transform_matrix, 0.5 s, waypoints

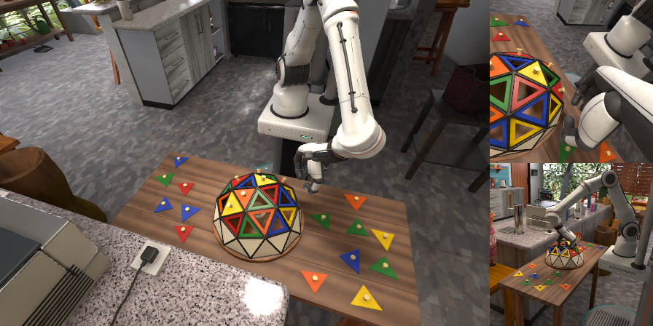R 455 149 167, 17 -6 -98, -81 -57 -11, 14, tips 24 42 155, 24 92 157, 9 62 105, -14 57 94, -30 55 84. Base. Camera 1008 186 789, -65 -29 -70, -36 93 -4
matrix: 0.557 -0.812 0.175 0.455 -0.818 -0.573 -0.057 0.149 0.146 -0.111 -0.983 0.167; gripper: 0.014; thumb: 0.024 0.042 0.155; index: 0.024 0.092 0.157; middle: 0.009 0.062 0.105; ring: -0.014 0.057 0.094; little: -0.030 0.055 0.084
base: 0.000 0.000 0.000

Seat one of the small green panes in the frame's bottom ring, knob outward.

matrix: 0.598 -0.801 0.014 0.453 -0.801 -0.598 -0.016 0.239 0.021 -0.001 -1.000 0.038; index: 0.024 0.091 0.156; middle: 0.008 0.062 0.104
